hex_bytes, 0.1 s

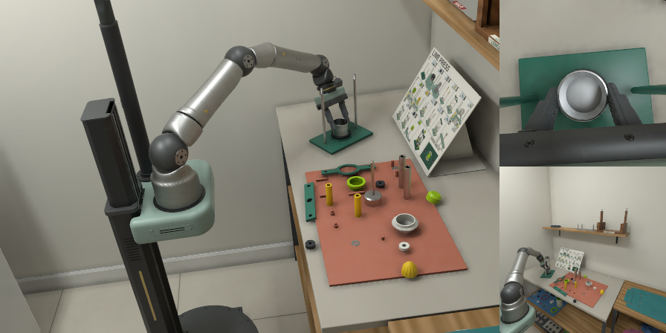R 198 1019 1813, 26 88 -39, -83 0 -55, 55. Base. Camera 1086, -7 54 84, 99 13 0

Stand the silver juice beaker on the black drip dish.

7F6801815800800800973800800800
